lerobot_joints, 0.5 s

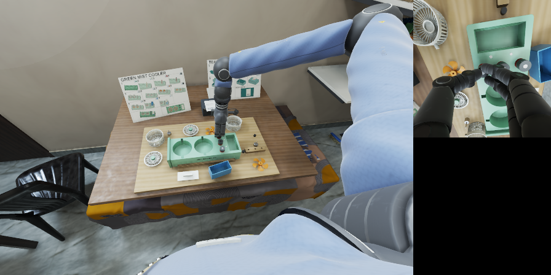R joints 101 46 -117 114 -69 -1 -3, 678 -277 932, 0 0 -100, -93 37 0, 0, tips 0 -11 174, 15 6 174, -15 16 178. Torso joints 781. Base. Head -18 50. Camera 129 -30 1592, 61 -19 -77, -30 -95 0
{"j1.pos": 100.8, "j2.pos": 46.4, "j3.pos": -117.5, "j4.pos": 113.5, "j5.pos": -69.4, "j6.pos": -1.0, "j7.pos": -3.3, "grip.pos": 0, "thumb_x.pos": 0.0, "thumb_y.pos": -11.1, "thumb_z.pos": 173.8, "index_x.pos": 15.2, "index_y.pos": 6.5, "index_z.pos": 173.9, "middle_x.pos": -15.2, "middle_y.pos": 15.8, "middle_z.pos": 177.9, "t1.pos": 780.8, "forward.pos": 0.0, "left.pos": 0.0, "turn_left.pos": 0.0, "pan.pos": -17.6, "tilt.pos": 49.7}

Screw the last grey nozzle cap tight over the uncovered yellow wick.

{"j1.pos": 97.4, "j2.pos": 47.4, "j3.pos": -113.7, "j4.pos": 113.1, "j5.pos": -71.6, "j6.pos": -2.6, "j7.pos": 52.5, "grip.pos": 0, "thumb_x.pos": 0.0, "thumb_y.pos": -12.0, "thumb_z.pos": 173.8, "index_x.pos": 15.2, "index_y.pos": 9.1, "index_z.pos": 175.4, "middle_x.pos": -15.2, "middle_y.pos": 10.8, "middle_z.pos": 176.1, "t1.pos": 786.0, "forward.pos": 0.1, "left.pos": 0.1, "turn_left.pos": 0.0, "pan.pos": -17.7, "tilt.pos": 49.7}
